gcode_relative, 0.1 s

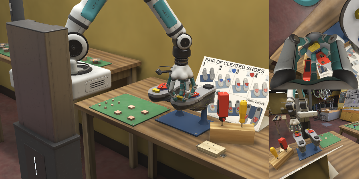R 443 -246 197, 0 0 -100, 100 -9 0, 48, tips 0 -31 147, 31 -10 146, 20 25 146, -21 26 146, -30 -10 146. Base. Camera -800 -1197 809, 66 66 -35, 70 -71 -2

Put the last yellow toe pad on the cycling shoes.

G91 G1 X-0.3 Y0.5 Z3.3 A0.0 B0.0 C0.0 S48.8
M100 (thumb) 0.0 2.9 0.4
M100 (middle) -1.2 -1.5 0.2
M100 (ring) 1.3 -2.1 -0.2
M100 (little) 1.5 0.4 0.4
